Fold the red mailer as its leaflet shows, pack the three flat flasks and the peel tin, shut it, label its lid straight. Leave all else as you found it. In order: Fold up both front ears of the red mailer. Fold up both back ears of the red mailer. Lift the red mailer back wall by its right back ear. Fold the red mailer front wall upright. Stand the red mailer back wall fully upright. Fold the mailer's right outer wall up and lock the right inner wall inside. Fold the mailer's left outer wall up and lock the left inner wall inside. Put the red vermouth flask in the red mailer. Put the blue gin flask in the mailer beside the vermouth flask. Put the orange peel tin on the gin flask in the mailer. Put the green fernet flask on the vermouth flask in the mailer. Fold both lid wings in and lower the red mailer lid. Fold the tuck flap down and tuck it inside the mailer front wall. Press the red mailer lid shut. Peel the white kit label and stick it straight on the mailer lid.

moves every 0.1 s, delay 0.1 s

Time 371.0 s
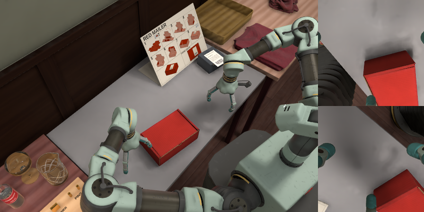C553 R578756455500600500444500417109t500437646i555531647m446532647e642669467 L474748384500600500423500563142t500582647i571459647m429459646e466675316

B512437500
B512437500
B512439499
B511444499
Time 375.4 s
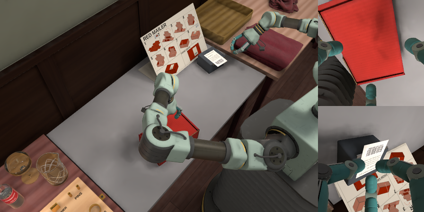C553 R604763539431569479434428480025t500478646i517510645m483510645e694706503 L505748417500600500423500563087t500558647i542476647m458476647e497675348

R506512500497500511500 Lt500491500i490506500m510506500
R503513499496500512500 Lt500491500i489506500m511506500
R500513498496500512500 Lt500491500i489506500m511506500
R497513498496500512500 Lt500488500i489506500m511506500
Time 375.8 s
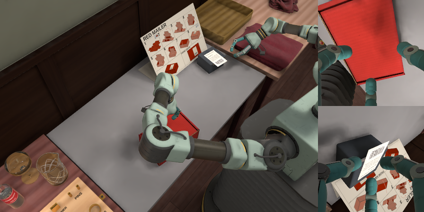C553 R604768539421556476447417484031t500476646i520512646m480512646e695714502 L505748417500600500423500563058t500545647i528483647m472484647e497675348

R495513497496500512500 Lt500488500i489506500m510506500
R494513497496500512500 Lt500487500i495503500m505503500
R494512496497500512500 Lt500486499i496503499m504503499
R492510495497500510500 Lt500492499m502501499
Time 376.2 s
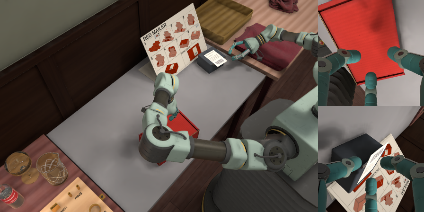C553 R602773539414543473459410487032t500476646i521512646m480512646e693723501 L505748417500600500423500563037t500531647i521488647m479488647e497675348

R490507495498501507500 Lt500496498i493504497m507504497
R487504494498500505500 Lt500497500i499500500m501500500
R485502494 Lt500497499i497501499m503501499
R484500494499500502500 Lt500492498i493504497m507504497
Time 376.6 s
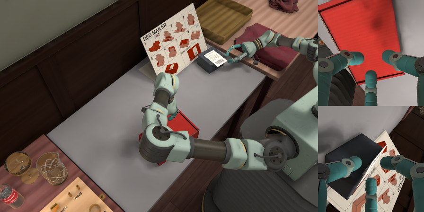C553 R598775537411536472466407490032t500476646i521512646m480512646e690728500 L505748417500600500423500563028t500525646i518489646m482489646e497675348

R484500494 Lt500498500i502499501m498499501
R488500494500500501500 Lt500499500i498501500m501501500
R491500495500500501500 Lt500495499i494503498m506504498
Lt500501501i503498501m497498501
